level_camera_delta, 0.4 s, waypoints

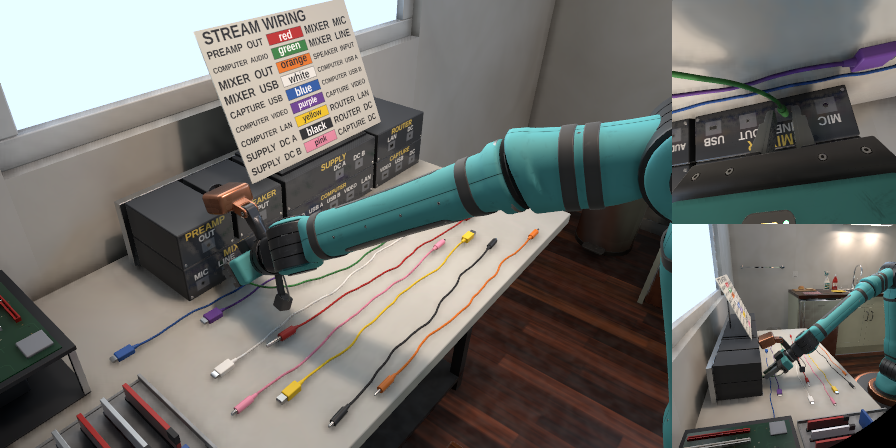R -191 639 801, -58 63 52, -66 0 -75, 22. Camera 677, 0 56 83, 100 0 0

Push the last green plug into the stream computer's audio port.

R540461509500514500504
